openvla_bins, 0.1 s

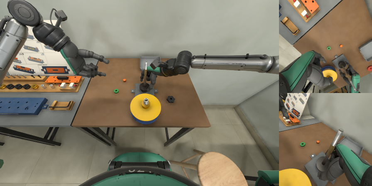R 30 -47 512, -34 68 65, -42 -72 55, 43, tips 15 7 124, 15 86 125, 6 44 74, -10 40 66, -21 39 60. L -144 -101 391, 91 25 34, 42 -55 -72, 35, tips 15 -12 125, 15 -81 126, 6 -44 74, -10 -40 66, -22 -39 60. Base. Head 0 45. Camera 1266, 0 -60 -80

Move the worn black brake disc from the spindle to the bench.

128 130 130 128 128 128 113 128 128 128 128 128 128 128 128 128 128 128 128 128 128 128 128 128 128 128 128 128 94 128 128 128 128 128 128 128 128 128 128 128 128 128 128 128 128 128 128 128 128
